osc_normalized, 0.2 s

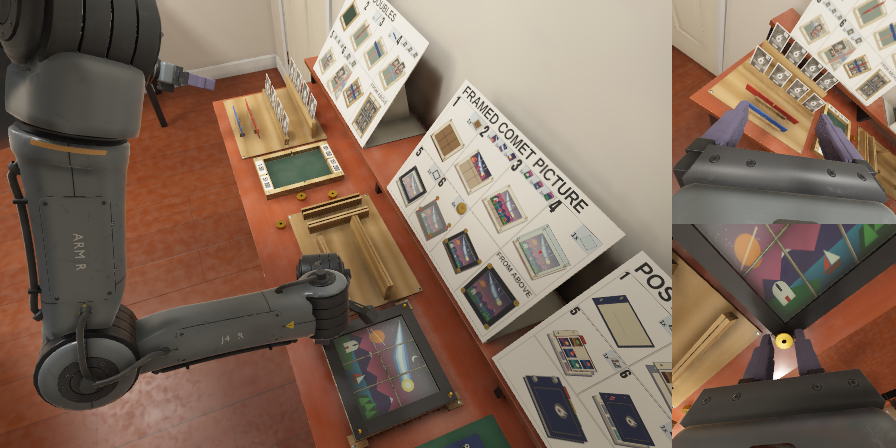R 166 -393 41, 0 0 -100, -82 -57 0, 31. L 394 327 172, 80 -26 -53, -8 -94 34, 94. Base. Camera -54 -654 807, 44 45 -78, 71 -70 -1

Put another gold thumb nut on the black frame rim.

[0.046, 0.103, 0.065, 0.000, -0.001, 0.078, 0.10, 0.000, 0.000, 0.000, 0.000, 0.000, 0.000, -1.00, 0.000, 0.000, 0.000]
